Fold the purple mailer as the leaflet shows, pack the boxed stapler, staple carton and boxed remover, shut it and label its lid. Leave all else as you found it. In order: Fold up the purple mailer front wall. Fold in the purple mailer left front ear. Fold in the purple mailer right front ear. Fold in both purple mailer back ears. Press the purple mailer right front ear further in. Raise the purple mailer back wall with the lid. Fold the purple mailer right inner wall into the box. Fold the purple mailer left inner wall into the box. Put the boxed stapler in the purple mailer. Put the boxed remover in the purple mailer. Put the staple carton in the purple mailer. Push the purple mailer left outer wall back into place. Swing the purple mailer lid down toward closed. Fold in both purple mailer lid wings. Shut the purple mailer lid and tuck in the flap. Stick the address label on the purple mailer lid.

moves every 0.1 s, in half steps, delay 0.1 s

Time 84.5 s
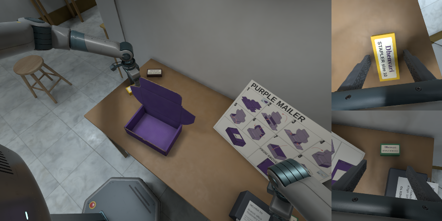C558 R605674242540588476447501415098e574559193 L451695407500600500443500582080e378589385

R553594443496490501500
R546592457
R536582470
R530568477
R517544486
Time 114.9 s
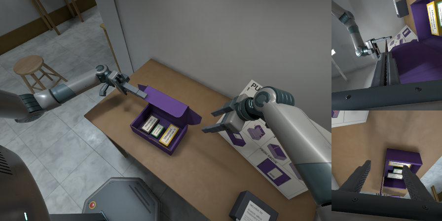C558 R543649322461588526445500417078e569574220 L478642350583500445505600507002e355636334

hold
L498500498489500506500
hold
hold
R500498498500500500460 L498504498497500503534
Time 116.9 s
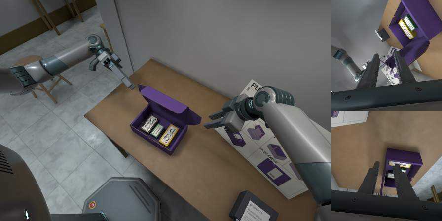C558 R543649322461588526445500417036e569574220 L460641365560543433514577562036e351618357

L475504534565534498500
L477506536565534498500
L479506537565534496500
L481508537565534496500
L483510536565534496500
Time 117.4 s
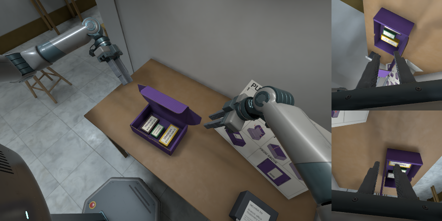C558 R543649322461588526445500417036e569574220 L456643372547570446534542584036e351610365

L489514535565534496500
R494500499 L497518533565532496500
R478512511 L514528526563532497500
R458524523 L529538512554528496500
R442532535 L545542492536518498500
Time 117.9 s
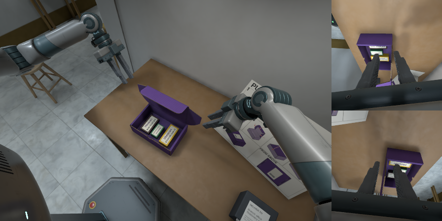C558 R540651324461588526445500417036e568576222 L456647378540586468552507585036e352606368

R442532535e482520547 L556542474
R456524526 L561538462
L559534459
L542522468502500500500
hold
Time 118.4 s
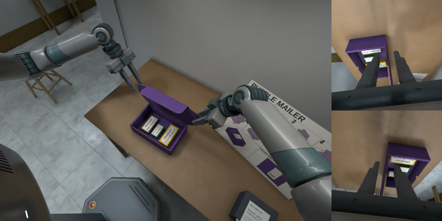C558 R532656329461588526445500417036e566578228 L468656372539588474555500583036e361613366

hold
hold
hold
hold
hold
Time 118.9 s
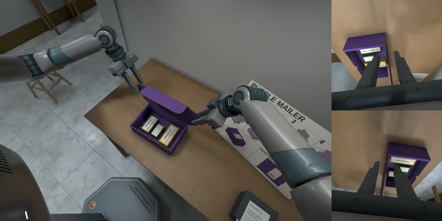C558 R532656329461588526445500417036e566578228 L469656371539588474555500583036e362613366

R501496496 L499498496
hold
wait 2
R500498498500500498464 L500498498500500500464
hold
hold
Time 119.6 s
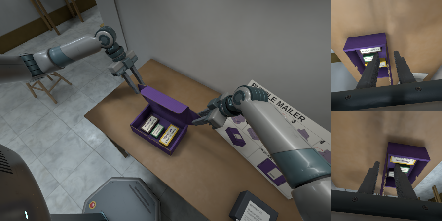C558 R533655329461588526445500417002e566578228 L469656371539588474555500583003e362613366

hold
hold
R494500493502514500500 L496498493500486500500
R491504486502536500500 L495500485500466498500
R483506479502556498500 L493502477502446498500
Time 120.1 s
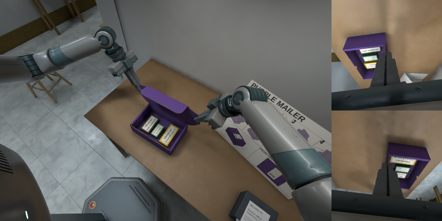C558 R532655328463588529439500421002e567578225 L468656371541588477549500587002e360614365

R478506476503566497500 L492502471502434498500e462540449
R474508475504570499500 L491504467503430495500e470548439
R473508477506570499500 L494504464503430495500e481556432
R471510478506570499500 L496506464503430495500e494562426
R467510481508570498500 L498506464503430493500
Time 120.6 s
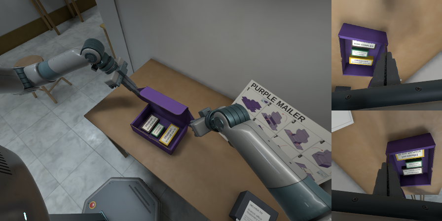C558 R528656324483587547409505458002e567582214 L467656365550587502504495600002e353623352

R466512483508570500500 L500508463504430491500
R464512485510570500500 L502508463504430489500
R464514487515570501500 L504510462505430487500
R463514490516568501500 L504510462505432485500
R464516494519568502500 L506512464504432483500
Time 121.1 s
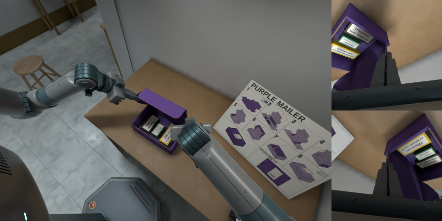C558 R521657321511581557401508507002e559599211 L467658358549581531456492589002e357638330

R464516495521566502500e423602521 L507512466506434480500
R465516497523566503500e415600525 L509512465506434478500
R465518497526566505500e407598524 L509514467505436476500
R468524495533556499500 L505520468512446471500
R471532488541540491500 L498526470523462466500
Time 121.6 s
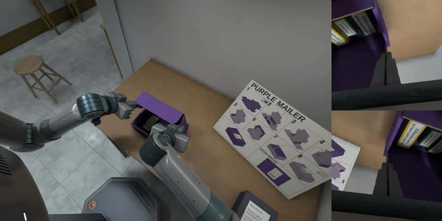C558 R514660321538570560414502552002e541620214 L469660352542570557420499560002e365648299

R475542481549522479500 L487536470537478463500e427490383
R478548474553510472500e432560425 L481542471547488463500e412478396
R482552473554504468500e439550427 L482544473552496464500e423474408
R487552476552502466500e440542441 L485546477552498466500e444478439
R489546480545502470500 L489544480545500470500e466486475
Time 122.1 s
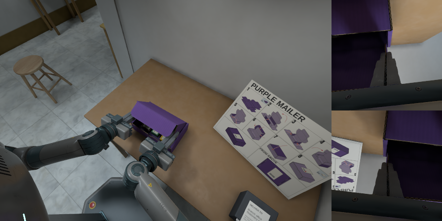C558 R510668317553536577419496558002e528632202 L467669347550536579415503552002e350645279

R493532485530502479500 L495530485530502479500
L496516491
hold
hold
hold
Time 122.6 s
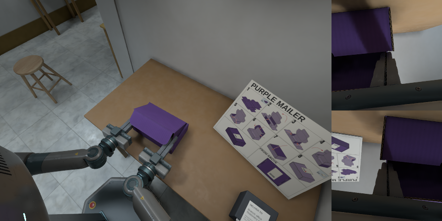C558 R509672316556520580419496558002e523635199 L466673345553521582415504553002e347644279

L500496498500500500540
L500496498500500500540
L500498498500500500540
L498500498500500500540
L498500498500500500540
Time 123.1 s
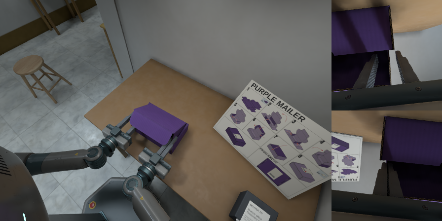C558 R509672316557520580419496558002e523636199 L466673345553521583415504553073e348644278

L498498498500500500539
hold
hold
hold
L482492473
L460484437
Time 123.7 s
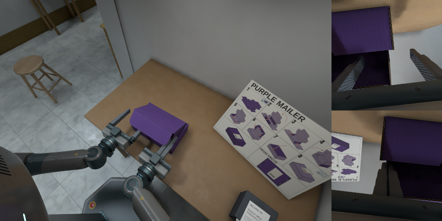C558 R509672316557520580419496558002e523636199 L465672343553521582415504553112e347644278

L429484427497512507500
L406490443497528515500e367436529
L391498479495544526500e336412575
L386500511495554532500e329392601
L398494539493558534500e346382630
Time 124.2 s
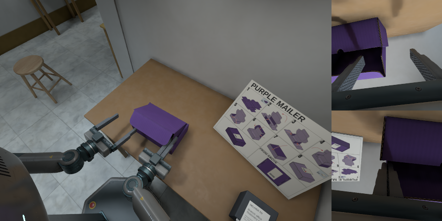C558 R509672315557520580419496559002e523635199 L447671336565530570427496569112e322630283

L417482559493558534500e374376666
L450466570493558532500e414374707
L487454572493556532500e460376740
L520446565492554530500e503378751
L543446546494550530500e537394727
